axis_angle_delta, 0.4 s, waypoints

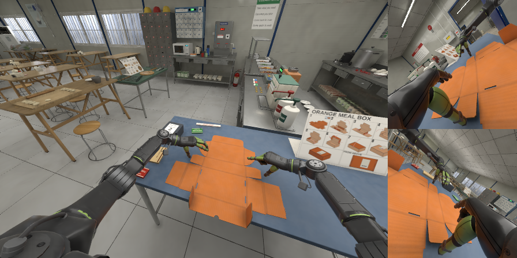R 601 -173 59, 17 47 -87, 30 81 50, 71, tips 15 -12 123, 15 105 124, 6 43 75, -10 40 66, -21 39 59. L 601 151 61, 16 -49 -86, -27 82 -51, 96, tips 15 12 123, 21 -106 124, 4 -106 125, -13 -107 122, -28 -104 102. Base. Camera 107 25 626, 76 23 -61, 29 -96 0

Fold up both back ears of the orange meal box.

right position: 0.1 0.0 -0.1; rotation: -0.84 0.50 -0.22 0.1; gripper: 7.1; thumb: 0.0 0.0 0.0; index: 0.1 0.0 0.1; middle: 0.0 0.0 0.0; ring: 0.0 0.0 0.1; little: 0.1 0.0 0.0
left position: 0.2 0.1 -0.1; rotation: 0.75 0.62 0.24 0.1; thumb: 0.0 0.0 0.0; index: 0.0 0.0 0.0; middle: 0.0 0.0 0.0; ring: 0.0 0.0 0.0
base: 0.0 0.0 0.0
